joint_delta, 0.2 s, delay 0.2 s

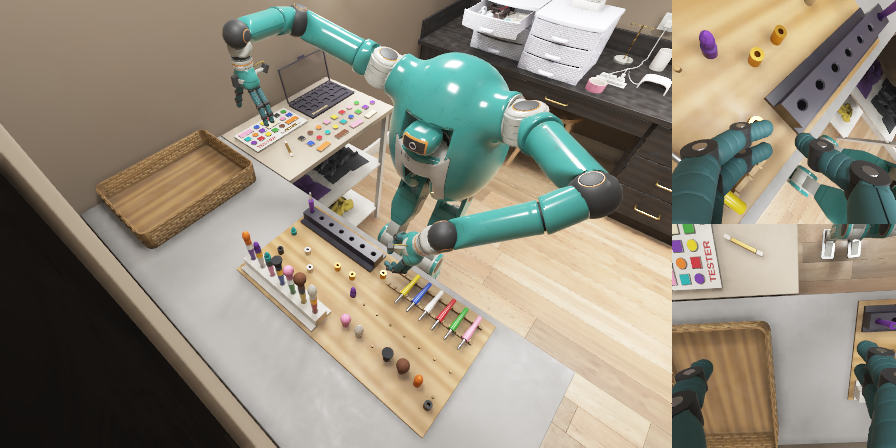R joints 106 100 -78 94 108 -101 -71, 416 -461 314, 0 0 -100, 0 100 0, 126, tips 0 -75 146, 12 74 147, -12 74 147. L joints 101 70 -104 109 -58 37 -97, 445 128 96, 0 -53 -85, -70 -61 38, 19, tips 0 19 145, 12 -18 146, -12 -18 147. Torso joints 467. Base. Camera 982 425 955, -47 -45 -76, -67 74 -2

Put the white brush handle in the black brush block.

Ri500500500m500500500 L573492438473462602651501t500500500i500500500m500500500 B500500500
